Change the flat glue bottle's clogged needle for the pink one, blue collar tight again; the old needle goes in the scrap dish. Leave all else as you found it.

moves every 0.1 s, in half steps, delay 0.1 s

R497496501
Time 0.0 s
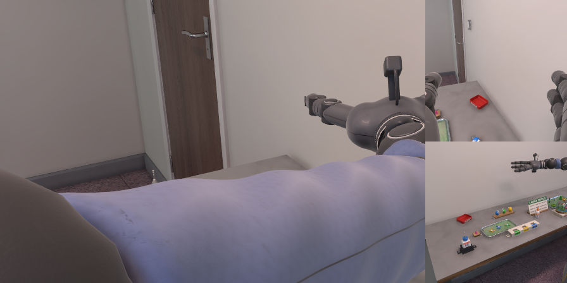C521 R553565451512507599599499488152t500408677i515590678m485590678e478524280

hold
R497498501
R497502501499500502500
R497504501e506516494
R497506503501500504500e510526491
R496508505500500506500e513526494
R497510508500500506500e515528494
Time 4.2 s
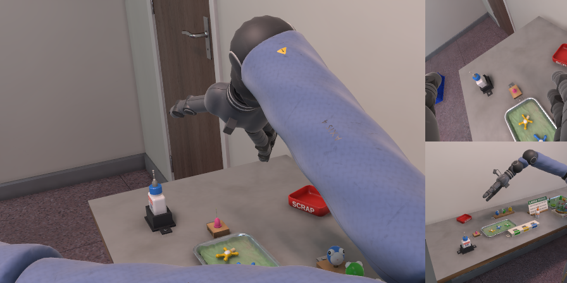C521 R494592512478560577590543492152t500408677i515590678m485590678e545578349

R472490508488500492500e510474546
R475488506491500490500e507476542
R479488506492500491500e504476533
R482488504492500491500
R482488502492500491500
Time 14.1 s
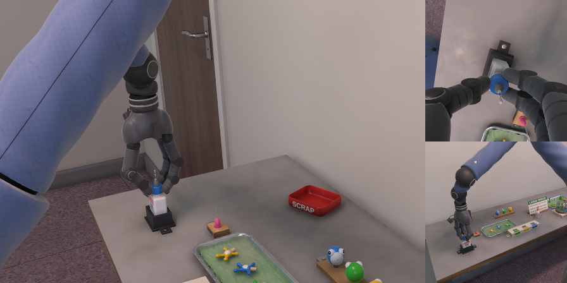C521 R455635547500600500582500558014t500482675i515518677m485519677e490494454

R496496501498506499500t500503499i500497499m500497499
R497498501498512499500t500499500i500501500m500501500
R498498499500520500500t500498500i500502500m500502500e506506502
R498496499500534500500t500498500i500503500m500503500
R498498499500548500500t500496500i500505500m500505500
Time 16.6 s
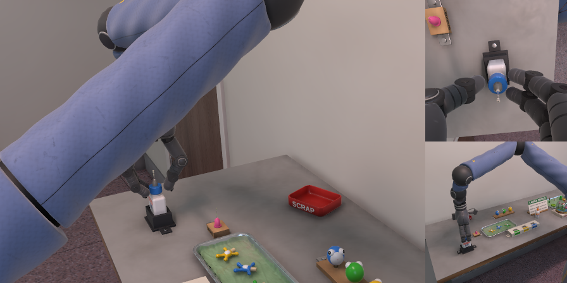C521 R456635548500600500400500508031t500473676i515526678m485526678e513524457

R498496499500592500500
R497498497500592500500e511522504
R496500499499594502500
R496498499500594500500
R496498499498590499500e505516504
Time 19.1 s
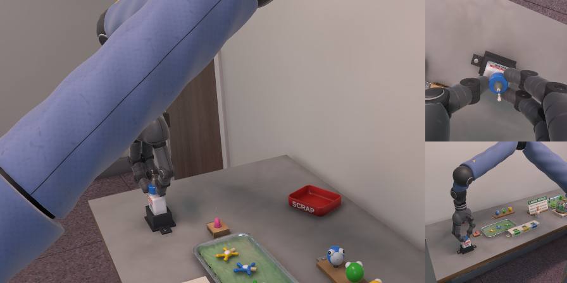C521 R455635547500600500426500567015t500480675i515519677m485517677e506513455

R498496499500402500500e482474498
R498496499500404500500
R497496501501404498500e479476499
R497496501501402498500
R497496501500404500500e478476501
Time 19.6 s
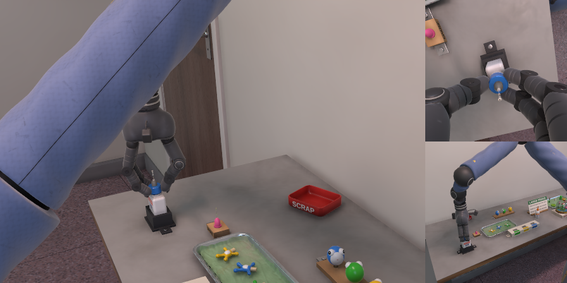C521 R456635548500600500402500480015t500480675i515519677m485517677e500505455

R497496501500404500500
R496496501500402500500e475474500
R496498499502404501500
R496496499502402501500e473474499
R496496501501402498500
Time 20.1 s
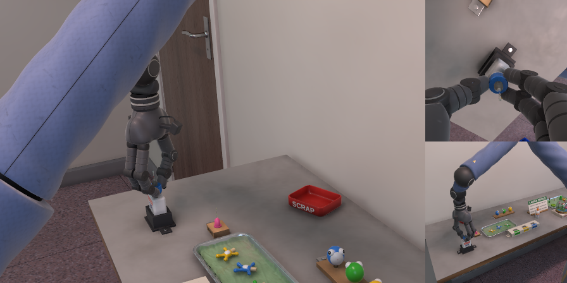C521 R455634548500600500467500405015t500480675i515519677m485517677e493497454

R496496501501404498500
R496496499502404501500e473478499
R496496499502402501500
R496496499500404500500
R496496499500404500500e465476505
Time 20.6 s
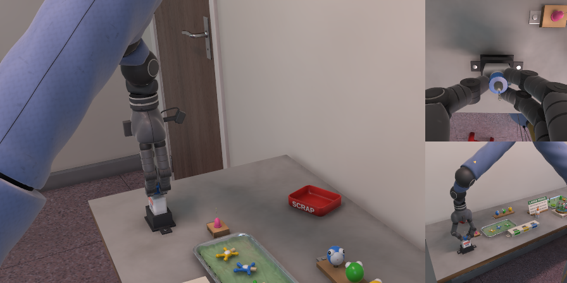C521 R455634548500600500556500417015t500480675i515519677m485517677e484490454

R496498499502402501500
R496496499503402499500
R497496497501402498500e461478504
R497496497500400500500e456476506
R496496499502398501500
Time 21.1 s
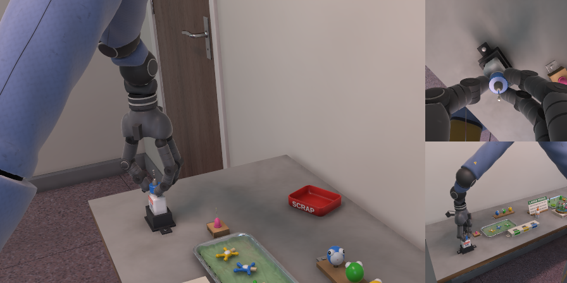C521 R455634548500600500599500488015t500480675i515519677m485517677e472482455

R496496499502398501500
R499496497500404500500
R498496499500420500500e508506503
R498496499500442500500e545524498
R501498498500470500500
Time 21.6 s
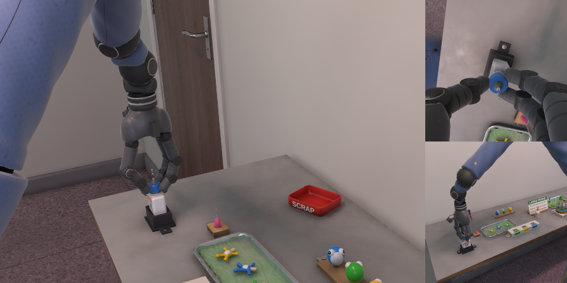C521 R455634547500600500575500566015t500480675i515519677m485517677e470481454

hold
R494496500500500500500
hold
R498498499
Rt500517493i500486495m500487495
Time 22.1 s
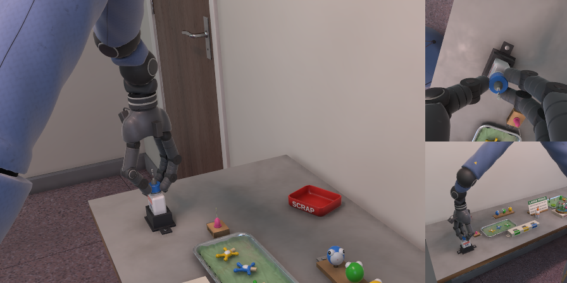C521 R455634547500600500575500566015t500480675i515519677m485517677e471481454

R498498499500502500500t500507497i500494498m500495498e518512502
R498496499500506500500t500499500i500501500m500501500e527516501
R498496499500512500500t500498500i500502500m500502500e529518501
R496498501500518500500t500497500i500503500m500503500e533522503
R496498501500530500500t500497500i500504500m500504500e552536503
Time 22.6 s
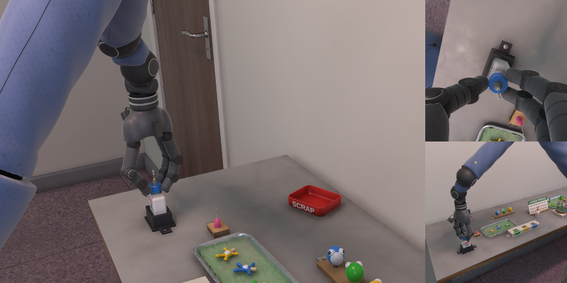C521 R455634548500600500580500560021t500477676i515522678m485519678e477485454

R498498499500548500500t500497500e573556501
R498498499498566499500t500499500i500501500e573562503
R497498501498578499500m500502500
R495498503498588499500t500499500i500501500m500503500
R496496501500596500500t500498500
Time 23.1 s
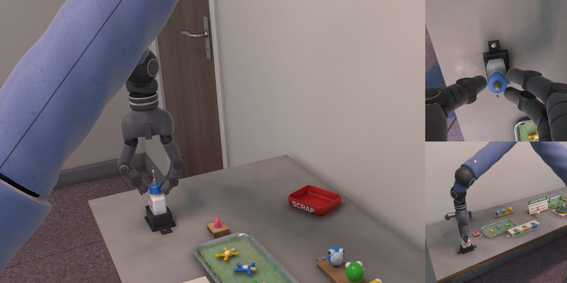C521 R454634548500600500599500488028t500475676i515525678m485524678e493497454

R497498501500596500500m500502500e530530506
R499498502498598499500
R499498502498600499500
R500498500500596500500e524532504
R498498499500596500500
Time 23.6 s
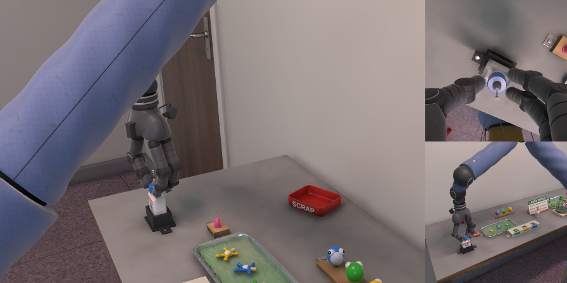C521 R455634548500600500557500418030t500473676i515526678m485526678e500505455

R498498499500598500500
R500498500498598499500e519528506
R500498500498596499500
R497498501500592500500
R498498499500590500500e511518504
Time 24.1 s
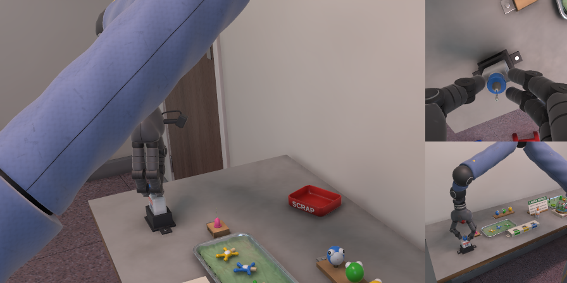C521 R455634548500600500468500405030t500473676i515526678m485526678e506513455

R499498497498586499500e503506503
R496496499498588499500
R498498499500592500500e516524503
R501500498500592500500
R499498497500594500500
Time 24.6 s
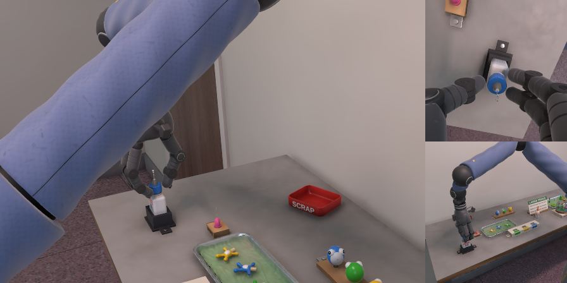C521 R455634548500600500407500464030t500473676i515526678m485526678e509517456

R498498499500594500500e513526504
R496498499499594502500
R497496497497594501500e513524504
R498498499498594499500
R498498499500594500500
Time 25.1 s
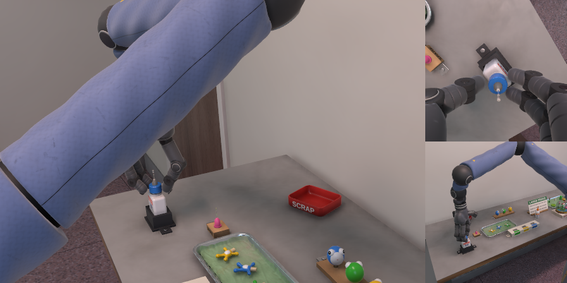C521 R455634548500600500414500551030t500473676i515526678m485526678e513523457

R496498499500594500500e512524502
R497498497498594499500
R494496500500594500500
R496498499500592500500e509520503
R496498499500582500500e494488500
